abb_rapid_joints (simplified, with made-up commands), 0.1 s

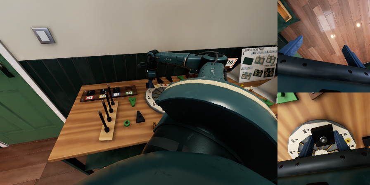R joints 86 91 -92 87 -89 84 -39, 361 -578 98, 1 1 -100, 57 -82 -1, 54. L joints -32 79 56 122 95 -115 32, 291 438 221, 0 0 -100, -12 99 0, 110. Torso joints 364. Base. Head -53 40. Camera 81 -68 502, 46 -61 -64, -80 -60 0
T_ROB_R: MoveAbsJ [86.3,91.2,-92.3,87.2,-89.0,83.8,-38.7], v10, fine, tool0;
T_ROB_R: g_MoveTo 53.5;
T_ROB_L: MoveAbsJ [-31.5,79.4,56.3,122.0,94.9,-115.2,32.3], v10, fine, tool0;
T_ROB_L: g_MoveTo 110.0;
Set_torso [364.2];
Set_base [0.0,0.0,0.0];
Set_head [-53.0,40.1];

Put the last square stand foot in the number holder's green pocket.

T_ROB_R: MoveAbsJ [85.1,81.3,-91.3,80.2,-89.4,83.2,-40.2], v400, fine, tool0;
T_ROB_R: g_MoveTo 39.5;
T_ROB_L: MoveAbsJ [-31.5,79.3,56.3,122.0,94.8,-115.3,32.2], v10, fine, tool0;
Set_base [0.0,0.1,0.0];
